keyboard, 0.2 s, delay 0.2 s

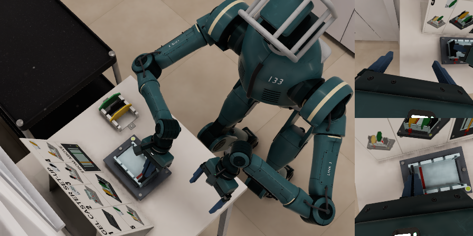R -152 1577 592, -37 86 -35, -68 0 73, 4. L 32 1498 487, -50 81 -30, -51 1 86, 104. Base. Camera 1649, -3 89 45, 100 3 0

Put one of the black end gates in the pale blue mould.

R> r1 z18
